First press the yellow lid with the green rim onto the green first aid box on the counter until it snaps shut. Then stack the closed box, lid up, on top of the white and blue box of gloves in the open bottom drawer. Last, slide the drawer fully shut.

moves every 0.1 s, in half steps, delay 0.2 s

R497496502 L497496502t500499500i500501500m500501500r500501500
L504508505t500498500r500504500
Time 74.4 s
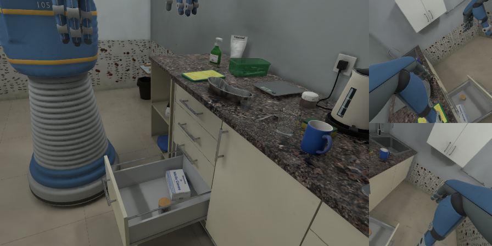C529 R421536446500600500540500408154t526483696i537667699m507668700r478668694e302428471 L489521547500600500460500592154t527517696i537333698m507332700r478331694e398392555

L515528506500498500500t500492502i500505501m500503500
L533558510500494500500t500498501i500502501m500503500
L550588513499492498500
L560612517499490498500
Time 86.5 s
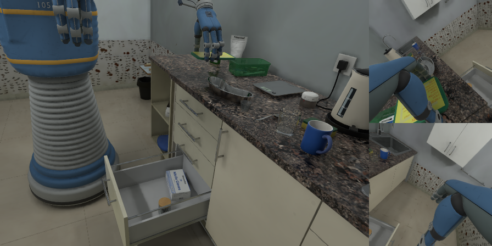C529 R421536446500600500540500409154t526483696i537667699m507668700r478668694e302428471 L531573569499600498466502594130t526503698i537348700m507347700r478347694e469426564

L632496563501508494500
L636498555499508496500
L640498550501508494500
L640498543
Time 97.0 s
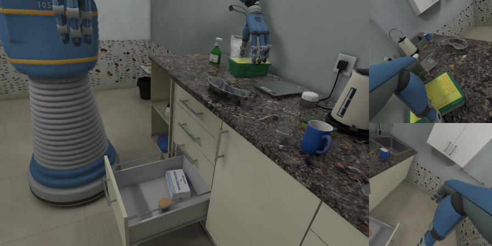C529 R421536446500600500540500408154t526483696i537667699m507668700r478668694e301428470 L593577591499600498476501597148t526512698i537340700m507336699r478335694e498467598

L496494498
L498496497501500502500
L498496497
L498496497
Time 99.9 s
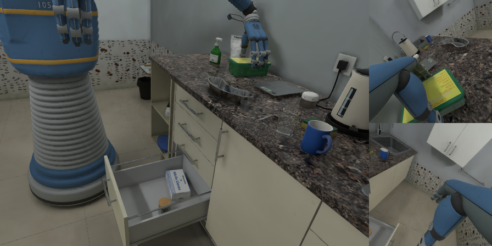C529 R421536446500600500540500408154t526483696i537667699m507668700r478668694e301428470 L594585590500600490476510597134t527505698i537345700m507345700r478347693e500475603

hold
Li500515502m500508500
hold
hold
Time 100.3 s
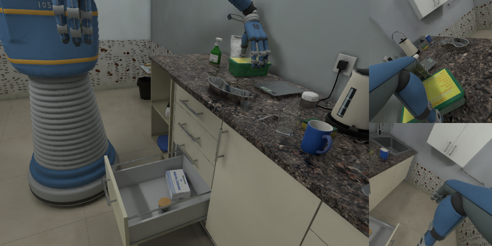C529 R421536446500600500540500408154t526483696i537667699m507668700r478668694e301428470 L594585590500600490476510597129t527501698i537346700m507346700r477346694e500475603

hold
hold
L493494500
L490492500
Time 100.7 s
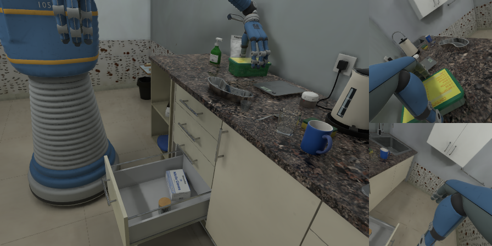C529 R421536446500600500540500408154t526483696i537667699m507668700r478668694e301428470 L594585590500600490476510597128t527501698i537347700m507346700r477346694e500475603

hold
hold
hold
hold
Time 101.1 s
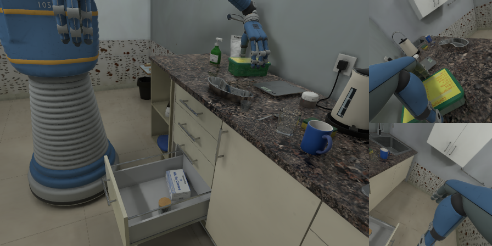C529 R421536446500600500540500408154t526483696i537667699m507668700r478668694e301428470 L594585590500600490476510597128t527501698i537347700m507346700r477346694e500474603

hold
L496480501
L494466499
L494448499
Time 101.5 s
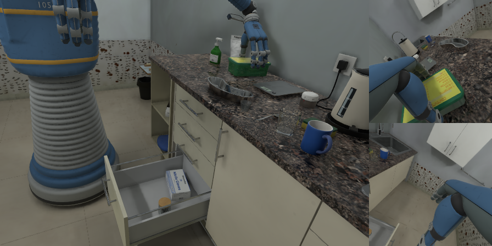C529 R421536446500600500540500408154t526483696i537667699m507668700r478668694e301428470 L594585590500600490476509597128t527501698i537347700m507346700r477346694e500474603

L494436499
L496430501
L494430499
L494440499
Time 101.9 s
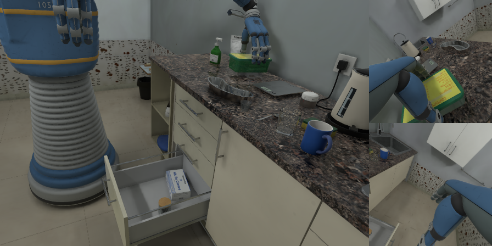C529 R421536446500600500540500408154t526483696i537667699m507668700r478668694e301428470 L594577590500599490476510597128t527501698i537347700m507346700r477346694e499468602

L494452499t498476501r501504500
L496468501
hold
hold
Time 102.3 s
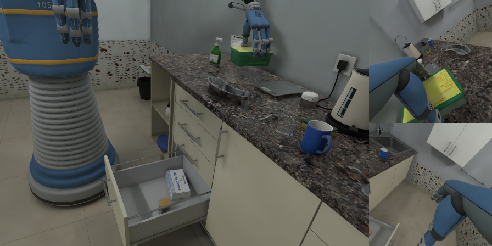C529 R421536446500600500540500408154t526483696i537667699m507668700r478668694e301428470 L594569590500600490476510597128t527501698i537347700m507346700r478346694e498464600

hold
hold
R477496492 L479492488502496499500
R455496484 L459492476502490499500e488466461
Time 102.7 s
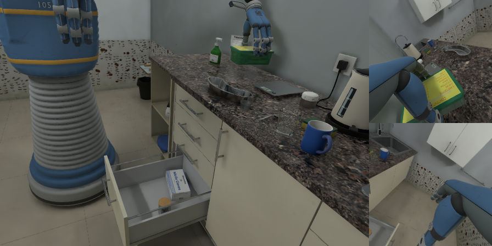C529 R421536446500600500540500408154t526483696i537667699m507668700r478668694e301428470 L594569590500600490476509597128t527501698i537347700m507346700r478346694e498464600

R428496471 L436490458500482497500e471430434
R407496460 L416488445502476499500
R391496454 L401486434500472500500
R382498453 L388486427501468502500
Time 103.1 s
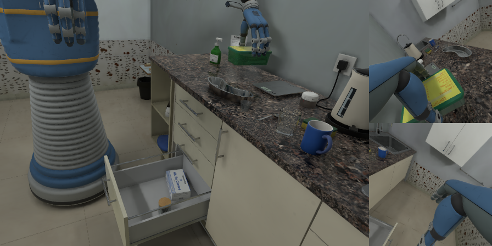C529 R413536442500600499540500409154t526483696i537667699m507668700r478668694e294426468 L587569584502599490468510594128t526501698i537347700m507346700r478346694e493452592

R376498451 L380488423501466502500
R372498449 L374488419502464503500
R369496446 L370488417502464503500
R365498444 L371488414501464504500
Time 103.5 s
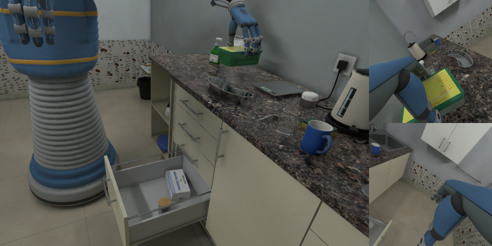C529 R394536434501600500541499409154t526483696i537667698m507668700r478668694e276424464 L570567572505599490451511586128t526501698i537347700m507346700r478346694e481436576

R365498444 L369490416501464504500t500476501i499514501r501505501
R365498444e388516487 L371490414501464504500
R370498447e390520490 L369492416501462504500
R374498449 L371492414501462504500
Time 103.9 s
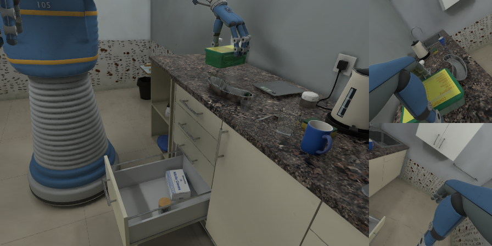C529 R374536425501600500541499409154t526483696i537667698m507668700r478668694e256424462 L550566559507599491433511573128t527501698i537347700m507346700r478346694e465424560

R392498456 L369494416501462504500
R412498466 L371494414502462503500
R442498479 L369496416502462503500e337496392
L371498414502462503500e323504398
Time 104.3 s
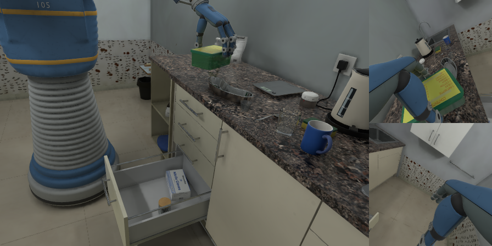C529 R356537417501600500541500409154t526483696i537667698m507668700r478668694e238427462 L530565545508599493418511556128t527500698i537347699m507346700r478346694e443418543

L371498414501462504500e314510409
L371498414500462503500e312510429
L371498414500462503500e320500457
L372500416501462502500e330494480
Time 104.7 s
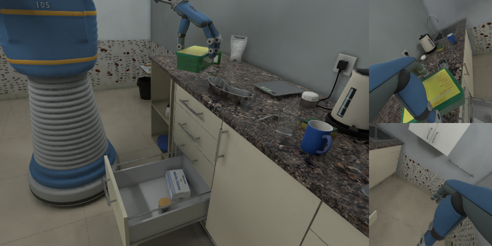C529 R352537415500600500540500409154t526483696i537667698m507668700r478668694e236427462 L511566531509599495407510536128t527500698i537347699m507346700r478346694e413420526

L387504430501468502500e365496494
R497496502 L415508446500476503500e406500498
L441510464500484503500e450502500
L461512474498490504500e481498502
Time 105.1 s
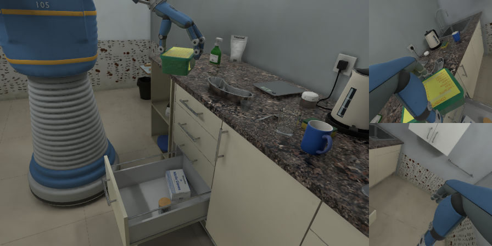C529 R352537415500600500540500408154t526483696i537667698m507668700r478668694e236427462 L493566519511599498402512517128t527500698i537347699m507346700r478346694e386421523

L470510477498490504500e498492507
L470510480500490503500e506490508
L469510478500490503500t501477501r500504500e506490508
L466514481500490503500e506494505
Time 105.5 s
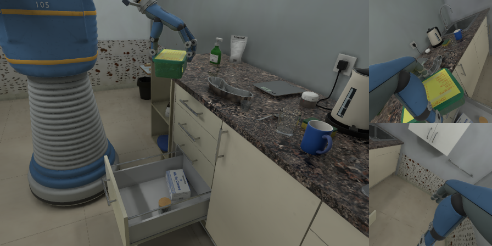C529 R352537415500600500540500408154t526483696i537667698m507668700r478668694e236427462 L487569515511599498401511510128t527500698i537347699m507346700r478346694e382420523

L466520481500490503500e506504498
L468526481500488503500e510510493
L468530481500488503500e510516487
L470534483500488503500e511520484
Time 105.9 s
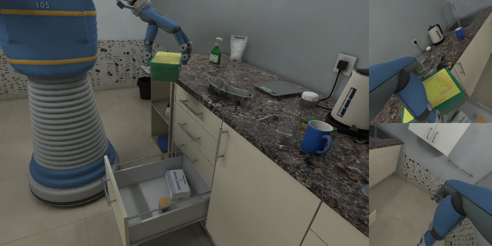C529 R352537415500600500540500408154t526483696i537667698m507668700r478668694e236427462 L482572511511599499401511503128t528500698i536347699m507346699r478346694e382420524

L470534483500488503500e510524483
L467552482500484503500e524534475
L464584482500480503500e562546466
L465616486500478503500t499477501i500515502r501505500e610564457
